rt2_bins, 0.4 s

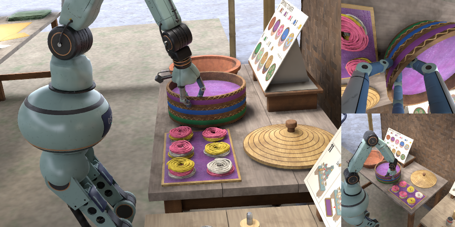R 380 -66 107, 12 27 -96, 41 87 29, 21, tips 0 -20 147, 16 9 146, -16 9 146. Base. Camera 387 -1579 690, -5 92 -38, 100 2 -8

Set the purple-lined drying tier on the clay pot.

0 128 128 127 128 128 128 236 128 129 127 124 126 128 132 126 128 128 128 128
